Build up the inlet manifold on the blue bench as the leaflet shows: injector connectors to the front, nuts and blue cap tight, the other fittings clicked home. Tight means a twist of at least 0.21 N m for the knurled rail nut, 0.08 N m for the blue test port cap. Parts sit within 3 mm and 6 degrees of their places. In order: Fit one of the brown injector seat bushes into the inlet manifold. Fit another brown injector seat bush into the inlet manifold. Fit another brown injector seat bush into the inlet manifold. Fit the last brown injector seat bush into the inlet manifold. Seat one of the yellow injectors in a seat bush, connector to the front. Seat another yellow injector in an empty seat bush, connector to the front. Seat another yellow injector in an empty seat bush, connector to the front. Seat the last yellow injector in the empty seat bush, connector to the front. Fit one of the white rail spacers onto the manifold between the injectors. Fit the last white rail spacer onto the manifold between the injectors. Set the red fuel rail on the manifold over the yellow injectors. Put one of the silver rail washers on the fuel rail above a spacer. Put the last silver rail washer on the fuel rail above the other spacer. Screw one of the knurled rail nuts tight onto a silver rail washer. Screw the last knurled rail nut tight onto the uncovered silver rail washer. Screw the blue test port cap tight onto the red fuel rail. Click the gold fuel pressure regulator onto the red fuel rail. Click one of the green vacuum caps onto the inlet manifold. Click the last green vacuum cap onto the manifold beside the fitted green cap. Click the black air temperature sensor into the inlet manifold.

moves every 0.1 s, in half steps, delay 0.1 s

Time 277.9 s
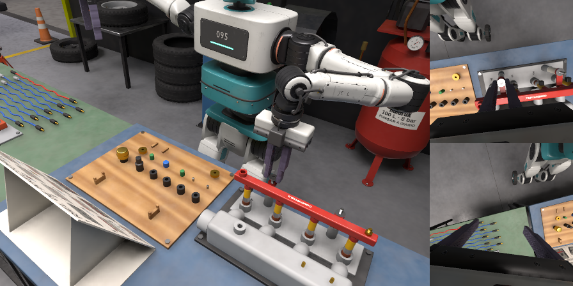C536 R391586533500600500556500417128e419552594 L547633395500600500584500445022e620575413

L500520500
L500518500
L500510500
hold
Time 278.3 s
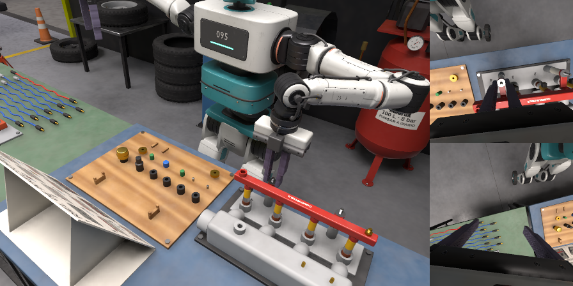C536 R391586533500600500556500417128e419552594 L547636395500600500584500445022e620576413

hold
L500500500500500500513
hold
hold
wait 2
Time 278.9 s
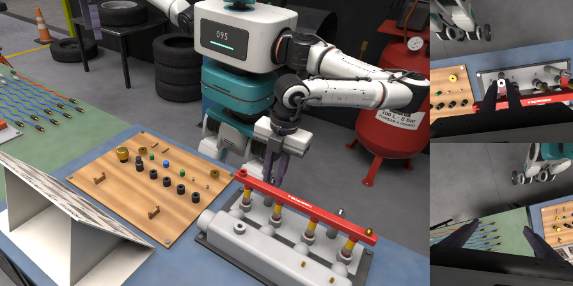C536 R391586533500600500556500417128e419552594 L547636395500600500584500445035e620576413

hold
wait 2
L500480500
L496458503500498500500
L482452514500488500500e483488487
